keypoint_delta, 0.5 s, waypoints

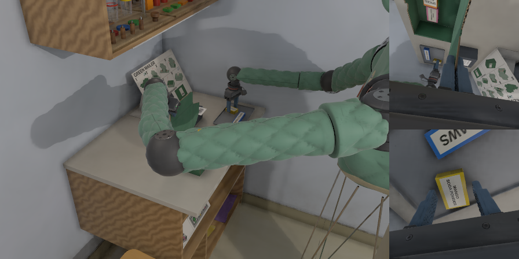R 224 1017 1777, 0 100 -1, -65 -1 -76, 58. L -88 782 1312, 26 82 51, -89 0 46, 2. Base. Camera 1048, 0 55 84, 100 -1 0

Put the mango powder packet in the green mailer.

R500505499486500484515501518 L500501500504499497496499502 B500500500
